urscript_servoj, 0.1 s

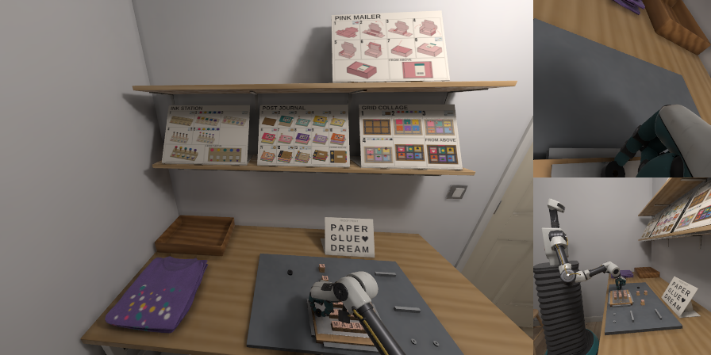R joints 4 32 102 52 -72 -33, 442 -325 60, 0 0 -100, 78 62 0, 9, tips 14 30 124, 15 63 126, 6 44 65, -10 41 58, -21 41 52. Torso joints 456. Base. Camera 81 -30 757, 90 -24 -37, -26 -96 0
servoj([0.0638, 0.5607, 1.7772, 0.9137, -1.2601, -0.5696])
rq_move(232)
set_thumb([0.014, 0.030, 0.124])
set_index([0.015, 0.063, 0.126])
set_middle([0.006, 0.044, 0.065])
set_ring([-0.010, 0.041, 0.058])
set_little([-0.021, 0.041, 0.052])
set_torso([0.456])
set_base([0.000, 0.000, 0.0000])

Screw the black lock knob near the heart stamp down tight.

servoj([-0.0218, 0.4477, 1.8817, 0.5195, -1.1819, -0.1009])
rq_move(255)
set_thumb([0.017, 0.043, 0.120])
set_index([0.017, 0.048, 0.121])
set_middle([0.006, 0.045, 0.063])
set_ring([-0.011, 0.042, 0.057])
set_little([-0.021, 0.042, 0.051])
set_base([0.000, 0.000, -0.0001])
